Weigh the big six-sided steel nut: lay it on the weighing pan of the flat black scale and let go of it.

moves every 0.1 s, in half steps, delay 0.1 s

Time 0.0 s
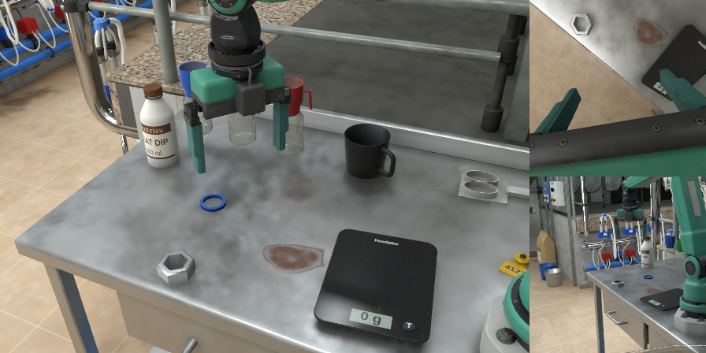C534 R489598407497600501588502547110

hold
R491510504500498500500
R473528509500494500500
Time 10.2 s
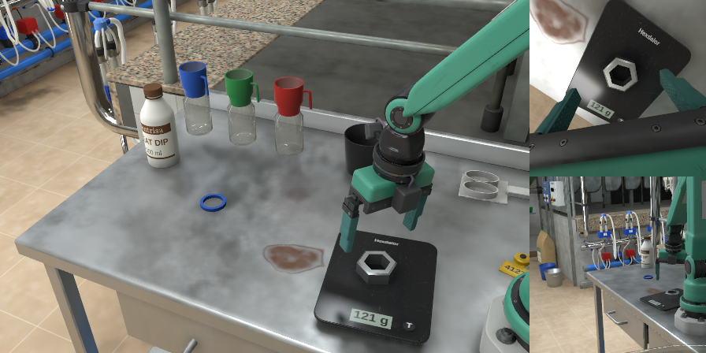C534 R540635410489599508589506545110

R498460501
R498482499503500503500
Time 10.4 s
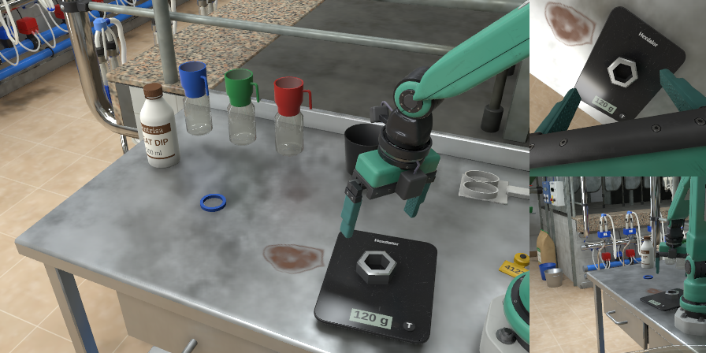C534 R540629411486598511589508545110

R500496500
hold
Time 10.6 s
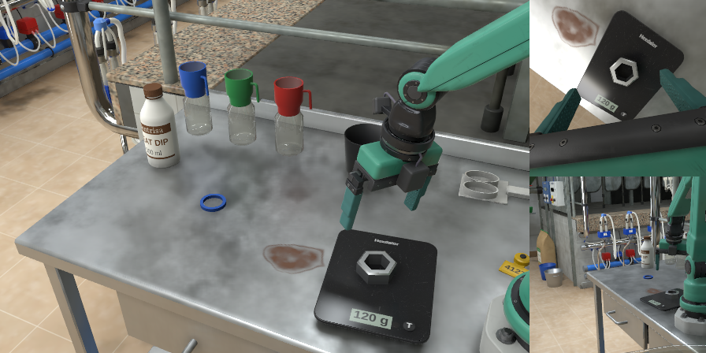C534 R540628411485598511589508545110

R500500500500500500500
hold
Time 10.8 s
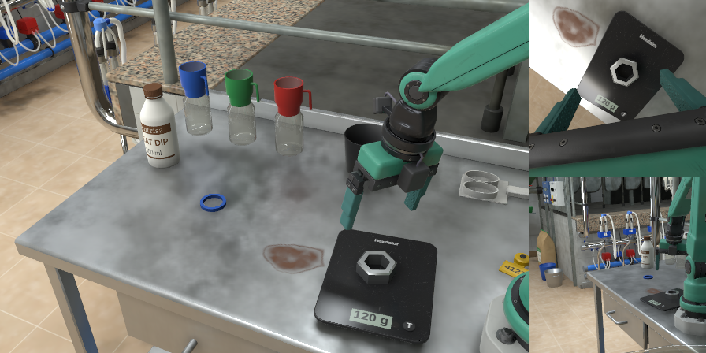C534 R540628411485598511589509545110

hold
hold
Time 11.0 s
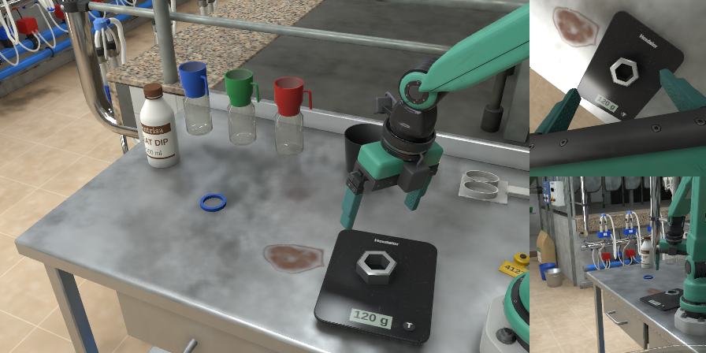C534 R540628411485598511589509545110

hold
hold
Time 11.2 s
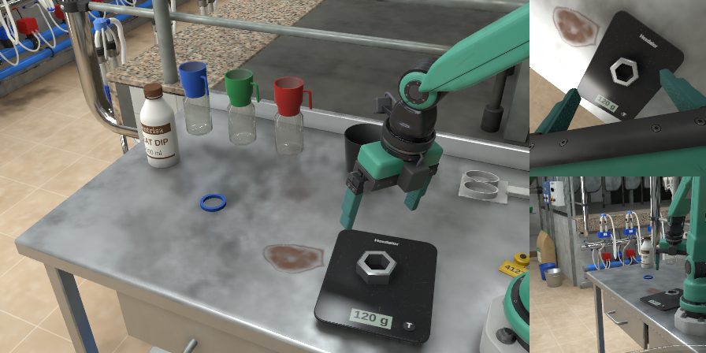C534 R540628411485598511589509545110

hold
hold
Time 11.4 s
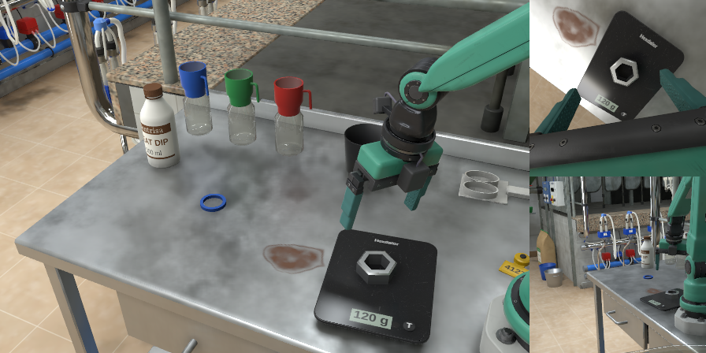C534 R540628411485598511589509545110

done
